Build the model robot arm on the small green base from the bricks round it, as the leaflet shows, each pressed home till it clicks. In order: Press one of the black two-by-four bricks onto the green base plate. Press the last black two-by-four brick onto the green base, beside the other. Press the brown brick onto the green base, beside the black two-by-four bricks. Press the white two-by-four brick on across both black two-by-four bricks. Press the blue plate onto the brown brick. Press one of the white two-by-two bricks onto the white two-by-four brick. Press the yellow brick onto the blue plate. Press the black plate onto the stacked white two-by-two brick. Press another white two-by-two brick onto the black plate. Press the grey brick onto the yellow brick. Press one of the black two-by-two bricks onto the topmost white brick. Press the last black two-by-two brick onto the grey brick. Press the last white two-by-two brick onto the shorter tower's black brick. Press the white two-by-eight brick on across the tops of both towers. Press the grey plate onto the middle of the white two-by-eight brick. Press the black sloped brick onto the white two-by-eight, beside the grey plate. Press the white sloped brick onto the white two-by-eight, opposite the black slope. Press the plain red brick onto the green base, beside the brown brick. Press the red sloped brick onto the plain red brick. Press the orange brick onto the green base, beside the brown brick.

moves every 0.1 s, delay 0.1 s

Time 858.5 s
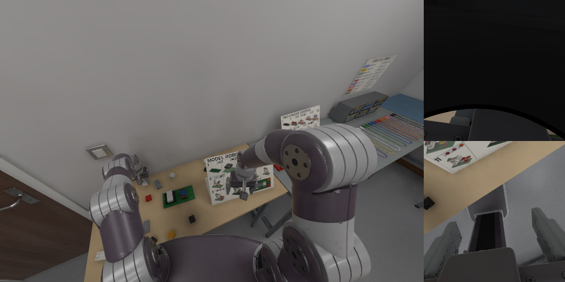C543 R530654331500600500600500502094e541543289 L389712374499600501595500532030e417606327

Re500501501 L543474477e524461488
L548479474
L550484473
L550487473
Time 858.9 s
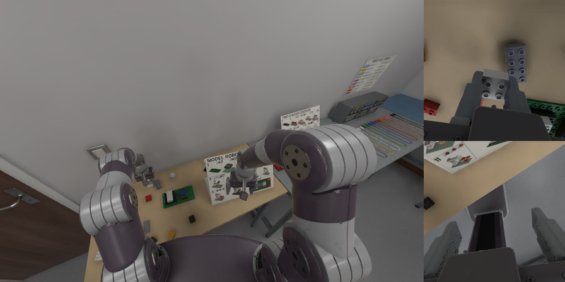C543 R530654332500600500600500502094e540543289 L406702365499600501595501532030e428590322

L551490473
L549493474
L544498476
L535502480
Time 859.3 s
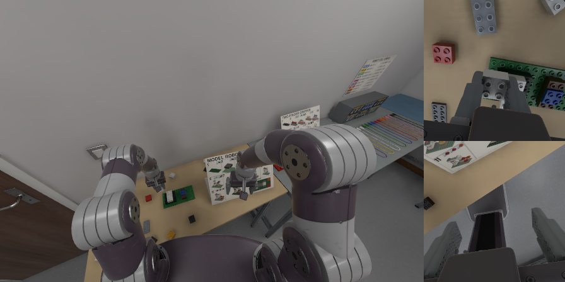C543 R530655332500600500600500502094e540543289 L427699355499600501595501532030e439582317

L522507488
L510510495
L503509498
L501505499
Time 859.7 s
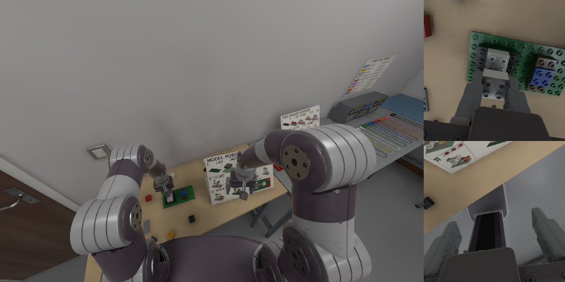C543 R530655332500600500600500502094e540543289 L435702351499600500595500531030e442583318

hold
hold
L500499499
hold
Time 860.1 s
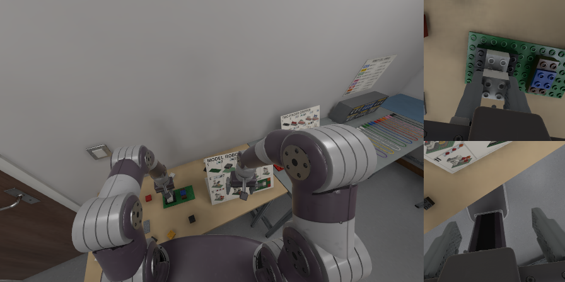C543 R530655331500600500600500502094e540543289 L435703351500600501595500531030e442584318

L500500500
L500502500
L501505500
L501505500
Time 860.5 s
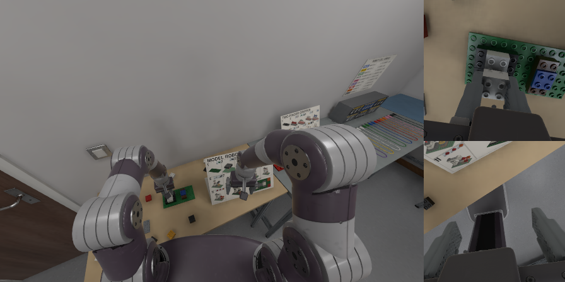C543 R530655332500600500600500502094e540543289 L435704351500600501595500531030e442585319

L501504499
L500502499
L499502499
L499501498
